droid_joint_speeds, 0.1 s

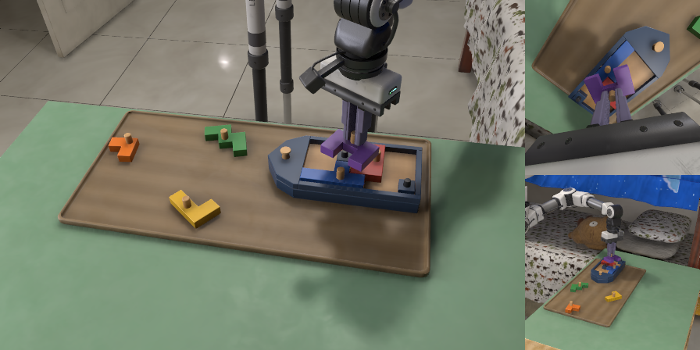R joints -77 105 85 105 75 90 0, 688 186 115, 1 0 -100, -49 -87 -1, 12. Torso joints 527. Camera 1328 254 654, -67 -24 -70, -28 96 -6

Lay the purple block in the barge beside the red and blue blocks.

[-0.25, 0.09, 0.04, 0.50, 0.00, -0.23, -1.24, 0.94, 0.000]
